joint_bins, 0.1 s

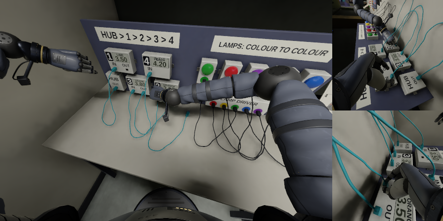R joints 97 17 -116 95 23 -39 33, 638 41 880, 73 -16 -66, 25 97 5, 5, tips 14 34 123, 15 62 126, 6 45 62, -10 43 56, -22 42 51. L joints 85 68 -66 80 127 -69 -112, 610 354 1060, 72 -18 -67, 25 97 1, 18, tips 15 -24 125, 15 -70 126, 7 -43 74, -10 -40 66, -21 -39 59. Torso joints 612. Base. Head 0 48. Camera 129 0 1322, 67 0 -74, 0 -100 0

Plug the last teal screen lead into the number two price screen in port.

128 128 128 128 128 128 128 20 128 127 128 128 129 128 128 128 128 128 128 128 128 128 128 128 128 128 128 128 128 128 47 128 128 128 128 128 128 128 128 128 128 128 128 128 128 128 128 128 128 128 128 128
